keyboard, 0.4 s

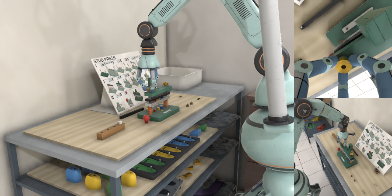R 2 288 1287, 0 100 0, 99 0 -17, 22, tips 0 -18 146, 17 10 146, -16 10 147. Base. Camera 441, -1 25 97, 100 3 0

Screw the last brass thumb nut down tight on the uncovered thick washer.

> z8 thumb 0 -14 4 index 16 9 6 middle -16 9 6
